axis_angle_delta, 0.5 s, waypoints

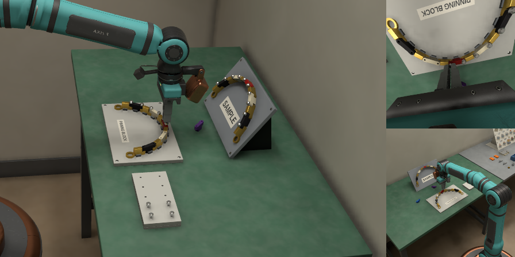R 654 125 64, 0 0 -100, -28 96 0, 5. Camera 738 -1436 1027, 0 84 -54, 99 6 9

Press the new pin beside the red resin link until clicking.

position: 0.0 0.0 -1.0; gripper: 0.0
